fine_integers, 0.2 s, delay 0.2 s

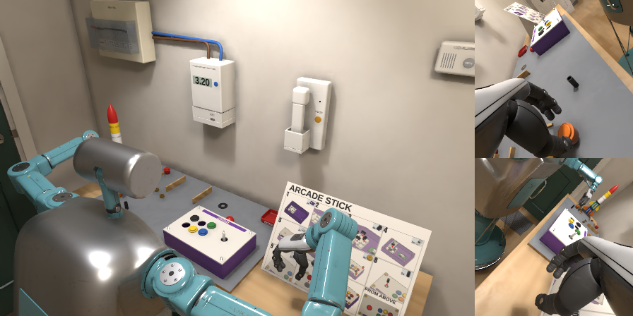R 381 -391 144, 0 0 -100, 6 100 0, 38, tips 16 20 124, 24 73 125, 7 73 125. L 439 471 68, 0 0 -100, -30 95 0, 38, tips 15 -20 124, 24 -73 126, 7 -74 125. Base. Camera -244 -684 842, 71 53 -46, 59 -81 -1
38075,-39131,14359,-995,-31371,-57,3755,1570,2042,12399,2375,7255,12482,656,7339,12504,43935,47148,6814,4741,-31033,13,3844,1459,-2003,12448,2388,-7338,12572,662,-7356,12543,0,0,0

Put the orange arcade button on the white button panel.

38079,-39140,14350,-992,-31369,-53,3721,1560,2055,12399,2372,7211,12479,652,7346,12500,44253,47288,5756,4806,-31033,-71,3855,1481,-2049,12451,2331,-7364,12568,658,-7341,12537,0,3,0
